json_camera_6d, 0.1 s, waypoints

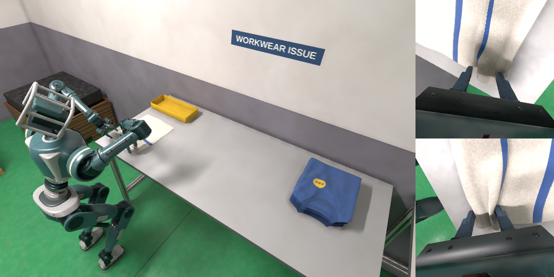R -503 72 1596, 0 77 64, 59 -52 62, 46. L -673 -37 1699, 26 44 86, -52 81 -26, 53. Base. Camera 1923, 0 -75 -66
{"right": {"position": [-0.503, 0.072, 1.596], "rotation": [-0.811, -0.376, 0.449, 0.586, -0.517, 0.624], "gripper": 0.046}, "left": {"position": [-0.673, -0.037, 1.699], "rotation": [0.816, 0.378, -0.437, -0.518, 0.814, -0.262], "gripper": 0.053}, "base": [0.000, 0.000, 0.000]}

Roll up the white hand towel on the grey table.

{"right": {"position": [-0.503, 0.071, 1.596], "rotation": [-0.811, -0.376, 0.448, 0.585, -0.516, 0.626], "gripper": 0.046}, "left": {"position": [-0.679, -0.031, 1.693], "rotation": [0.816, 0.378, -0.438, -0.522, 0.807, -0.276], "gripper": 0.053}, "base": [0.001, 0.000, 0.000]}
